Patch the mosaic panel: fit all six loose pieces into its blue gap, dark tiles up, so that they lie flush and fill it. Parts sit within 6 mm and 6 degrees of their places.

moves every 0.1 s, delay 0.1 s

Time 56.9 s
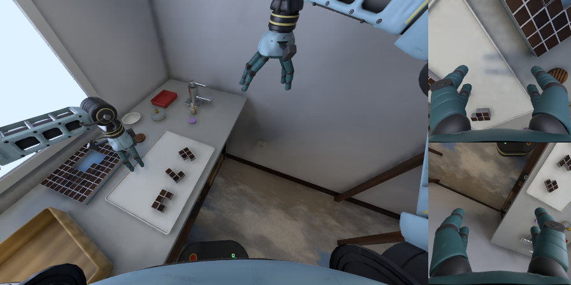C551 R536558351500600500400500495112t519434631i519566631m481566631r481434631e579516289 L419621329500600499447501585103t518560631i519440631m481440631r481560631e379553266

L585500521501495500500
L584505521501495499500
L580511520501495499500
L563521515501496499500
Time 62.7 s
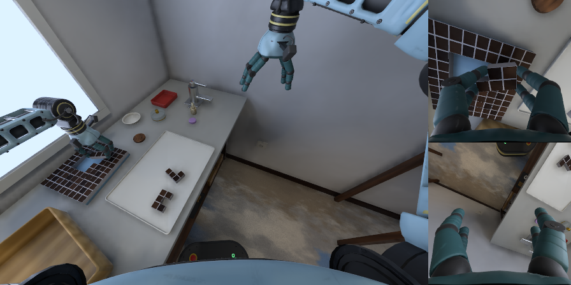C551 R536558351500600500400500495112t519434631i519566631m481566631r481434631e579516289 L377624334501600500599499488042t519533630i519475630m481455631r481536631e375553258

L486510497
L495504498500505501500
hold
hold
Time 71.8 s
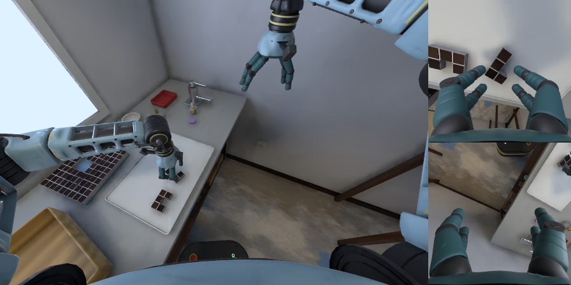C551 R536558351500600500400500495112t519434631i519566631m481566631r481434631e579516289 L459629314499600500509500600045t519531631i519469631m481469631r481531631e392558281

hold
hold
hold
hold
hold
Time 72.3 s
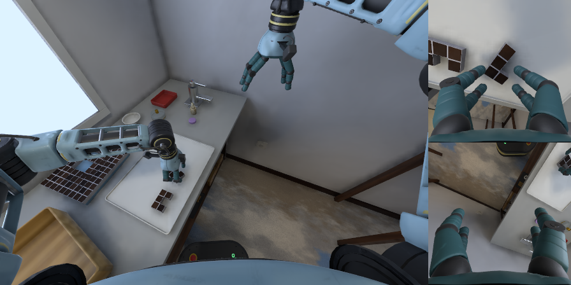C551 R536558351500600500400500495112t519434631i519566631m481566631r481434631e579516289 L460630314500600500508500600045t519531631i519469631m481469631r481531631e393559281

L499500499
L498500499
hold
hold
L500500499
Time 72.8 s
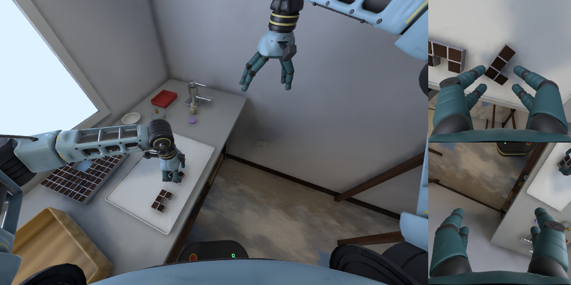C551 R536558351500600500400500495112t519434631i519566631m481566631r481434631e579516289 L459630314500600500508500600045t519531631i519469631m481469631r481531631e393559281

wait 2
L500505498
L499511498
L499514498
L499513498
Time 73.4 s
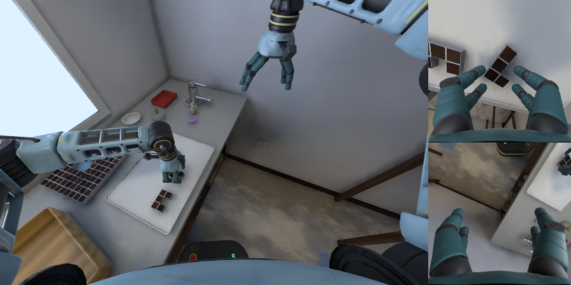C551 R536558351500600500400500495112t519434631i519566631m481566631r481434631e579516289 L459633314500600500508500600045t519531631i519469631m481469631r481531631e393560281

L500509498
hold
hold
hold
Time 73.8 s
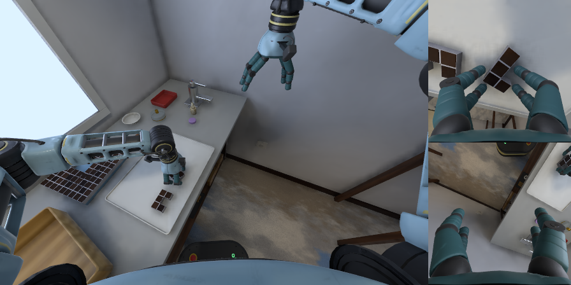C551 R536558351500600500400500495112t519434631i519566631m481566631r481434631e579516289 L459636314500600500508500600045t519531631i519469631m481469631r481531631e393561281

hold
Lt500488500i500512500m500512500r500488500
hold
Lt500488500i500512500m500513500r500488500
Lt500492500i500503500m500509500r500494500
Lt500497499i500510497m500506498r500493498
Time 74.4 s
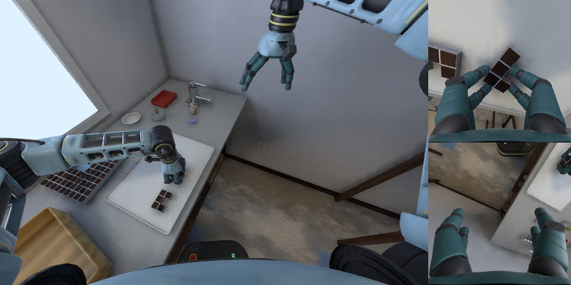C551 R536558351500600500400500495112t519434631i519566631m481566631r481434631e579516289 L459635314500600500508500600028t519520631i519476632m481481632r481522632e393561281

Lt500493497i500519493m500511495r500486495
Lt500492496i500522492m500513494r500484494
Lt500494497i500517494m500507496r500487495
L499492499m500505497
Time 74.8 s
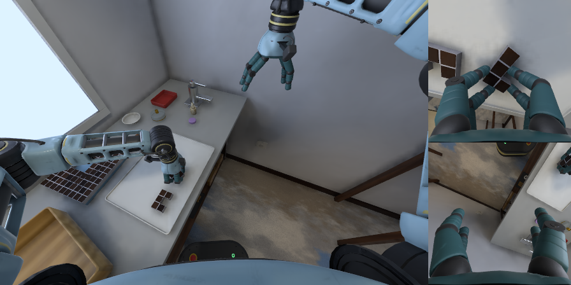C551 R536558351500600500400500495112t519434631i519566631m481566631r481434631e579516289 L459636314500600500508500600025t519519630i519477631m481485630r481521631e393561280

L498477500m500505498
L485467501500499500500
L463465503500496500500e475480478
L441473505500493500500t500493498i500519493m500508497r500486495
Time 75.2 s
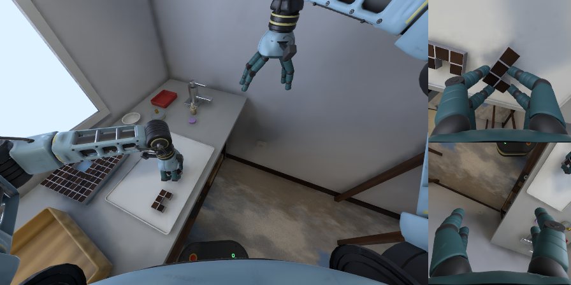C551 R536558351500600500400500495112t519434631i519566631m481566631r481434631e579516289 L457629314500600500508500600026t518519630i519477631m481484630r481521631e391559279

L428484506500492500500t500492497i500521492m500509496r500484494
L421493506500491500500t500490497i500522492m500511496r500482493
L419497507500491501500i500521492
L419499507500490501500t500491497
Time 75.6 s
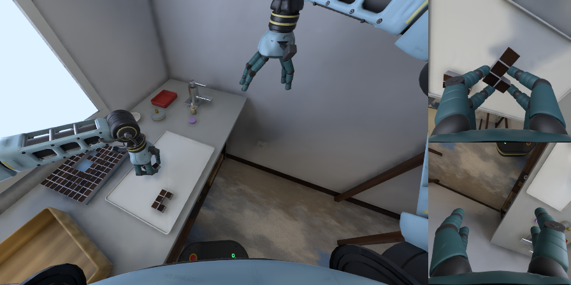C551 R536557351500600500400500495112t519434631i519566631m481566631r481434631e579516289 L430623317501600500497500600025t518518630i519477631m481485629r481520631e378554263

L419499507500490501500
L419500507500491501500
L418500507500491501500
L418500507500491501500
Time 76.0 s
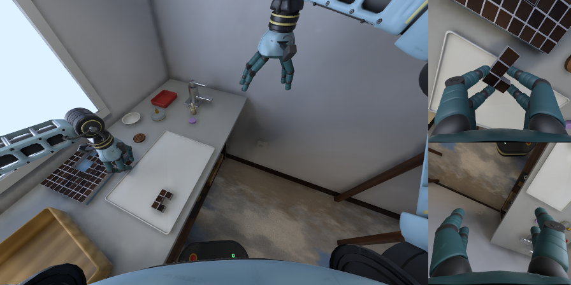C551 R536557351500600500400500495112t519434631i519566631m481566631r481434631e579516289 L407623319501600500488500599025t518518630i519477631m481485629r481520630e373554253

L418499507500490501500
L419499507500490501500
L420499507500491501500e499496501
L430503506500492501500e503499507
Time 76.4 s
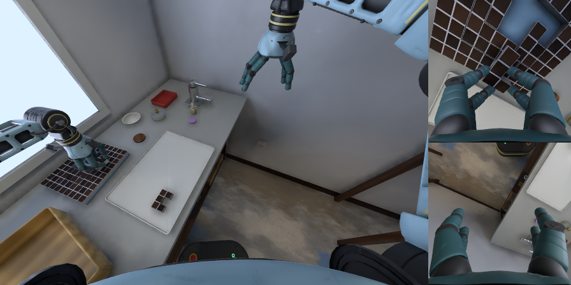C551 R536557351500600500400500495112t519434631i519566631m481566631r481434631e579516289 L380623322501600500477501597025t518518630i519477631m481485629r481520630e371554247

L447511504501494502500e502500510
L467514502m500509497e503504509
hold
L495504500500499501500
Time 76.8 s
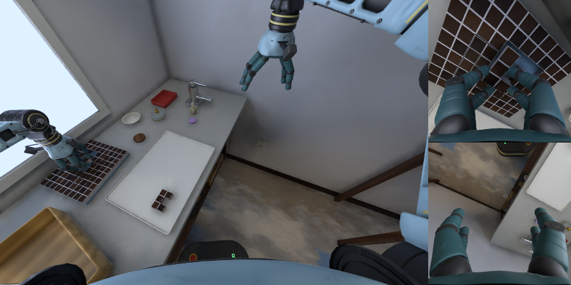C551 R536557351500600500400500495112t519434631i519566631m481566631r481434631e579516289 L362627324501600500471500596025t518518630i519477631m481485630r481520630e372554249

Lt501493498i500519493m500506498r500485495
Lt501495499i500516495m500503499r500488496
L501499499500500501500
Li500516494
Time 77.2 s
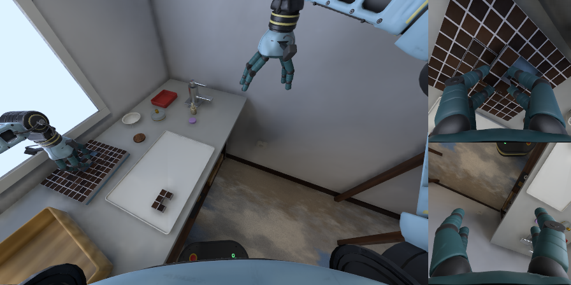C551 R536557351500600500400500495112t519434631i519566631m481566631r481434631e579516289 L362627324500600500470500595026t519518630i519477631m481484630r481521631e372554250

L501499499t500495498i500518494
hold
hold
hold
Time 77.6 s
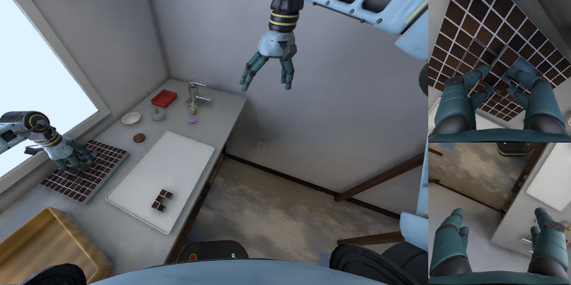C551 R536557351500600500400500495112t519434631i519566631m481566631r481434631e579516289 L362627324500600500470500595026t519518630i519477631m481484630r481521630e372554250

hold
L503499500
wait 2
L501498499
hold
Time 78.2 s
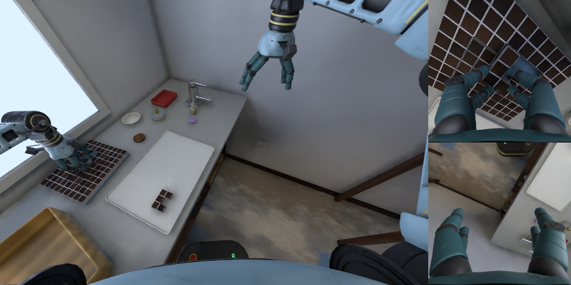C551 R536557351500600500400500495112t519434631i519566631m481566631r481434631e579516289 L362627324500600500470500595026t519518630i519477631m481484630r481521630e372554250

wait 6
L501500499501500500500
L501502499
L501505499
L501506498501500500500
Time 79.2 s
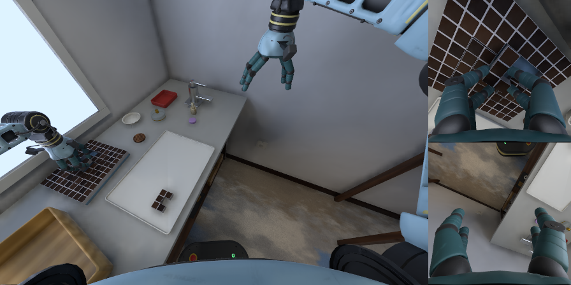C551 R536557351500600500400500495112t519434631i519566631m481566631r481434631e579516289 L362628324500600501470499595026t519518630i519477631m481484630r481521630e372554250

L501505498
L501503497
L501501498500501500500
hold
